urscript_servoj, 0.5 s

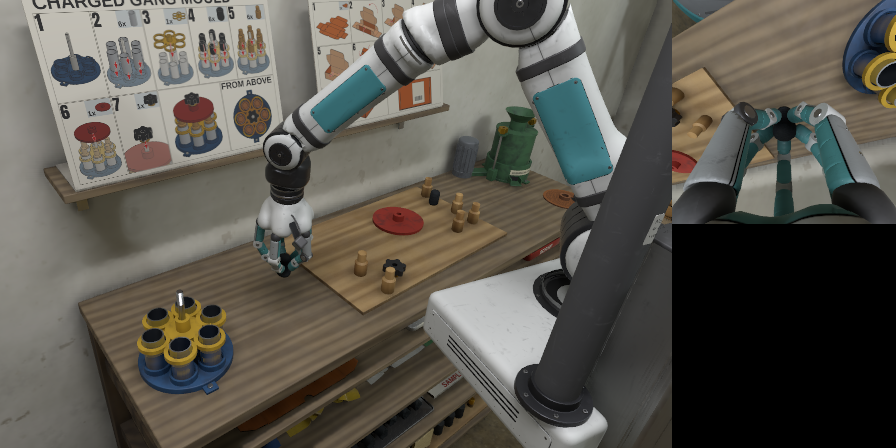R joints -43 26 109 -6 42 18, 450 342 148, 9 -2 -100, 87 49 7, 24, tips 0 -19 146, 19 -6 147, 12 16 147, -12 17 146, -18 -6 147. Torso joints 740. Base. Camera -305 629 723, 76 -40 -52, -42 -90 7
servoj([-0.7529, 0.4531, 1.9024, -0.1061, 0.7350, 0.3215])
rq_move(217)
set_thumb([0.000, -0.019, 0.146])
set_index([0.019, -0.006, 0.147])
set_middle([0.012, 0.016, 0.147])
set_ring([-0.012, 0.017, 0.146])
set_little([-0.018, -0.006, 0.147])
set_torso([0.740])
set_base([0.000, 0.000, 0.0000])

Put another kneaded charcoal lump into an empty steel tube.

servoj([-0.9870, 0.5585, 1.6982, -0.0998, 0.8461, 0.5317])
rq_move(241)
set_thumb([0.000, -0.011, 0.142])
set_index([0.006, -0.002, 0.140])
set_middle([0.004, 0.005, 0.140])
set_ring([-0.005, 0.006, 0.140])
set_little([-0.005, -0.001, 0.139])
set_base([0.000, 0.000, 0.0001])
